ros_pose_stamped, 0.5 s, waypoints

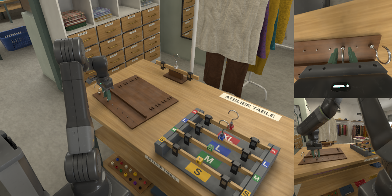R 479 353 47, 0 0 -100, 17 99 0, 32. Base. Camera -177 -564 834, 59 54 -59, 65 -76 -5
pose: {position: {x: 0.4786, y: 0.3531, z: 0.0473}, orientation: {x: 0.084, y: 0.997, z: -0.002, w: 0.000}}
gripper: {position: 0.0316}
base: {forward: 0.0000, left: 0.0000, turn_left: 0.000}

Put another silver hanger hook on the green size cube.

pose: {position: {x: 0.4783, y: 0.3531, z: 0.0472}, orientation: {x: 0.084, y: 0.997, z: -0.002, w: 0.001}}
gripper: {position: 0.0000}
base: {forward: 0.0001, left: 0.0003, turn_left: 0.000}
